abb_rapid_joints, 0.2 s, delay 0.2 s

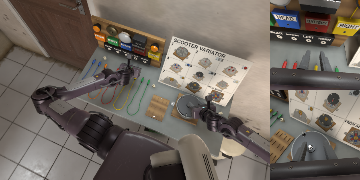R joints 78 48 -110 115 -19 -31 -88, 496 -36 113, 53 46 -71, 66 -75 1, 43. L joints -1 71 -25 115 -15 -43 -92, 536 359 117, 74 13 -66, 17 -99 0, 25. Torso joints 794. Base. Camera 28 48 1093, 35 22 -91, 50 -86 -1
T_ROB_R: MoveAbsJ [78.1,47.6,-110.0,115.2,-18.8,-30.6,-87.7], vmax, fine, tool0;
T_ROB_R: g_MoveTo 43.5;
T_ROB_L: MoveAbsJ [-1.4,70.8,-24.6,114.6,-15.3,-43.5,-92.4], vmax, fine, tool0;
T_ROB_L: g_MoveTo 25.0;
Set_torso [794.1];
Set_base [0.0,0.0,0.0];

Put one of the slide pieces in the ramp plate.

T_ROB_R: MoveAbsJ [85.6,48.6,-108.4,106.0,-39.6,-14.0,-84.5], vmax, fine, tool0;
T_ROB_R: g_MoveTo 34.5;
T_ROB_L: MoveAbsJ [-1.3,70.6,-24.8,114.4,-15.0,-43.4,-92.7], vmax, fine, tool0;
Set_torso [795.6];
